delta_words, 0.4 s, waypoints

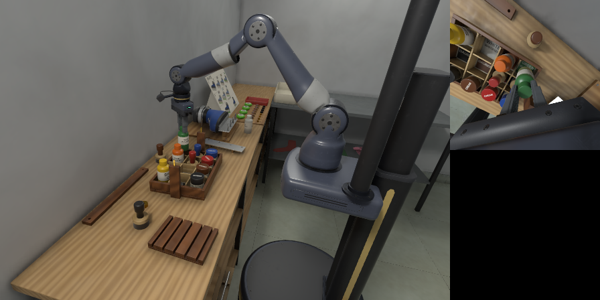R -159 403 987, 1 100 0, -59 1 81, 27. Base. Camera 564, 2 45 89, 100 -5 0

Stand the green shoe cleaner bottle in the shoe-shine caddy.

R right 2 down 20 away 1 tipaway 0 close 27 B500500500
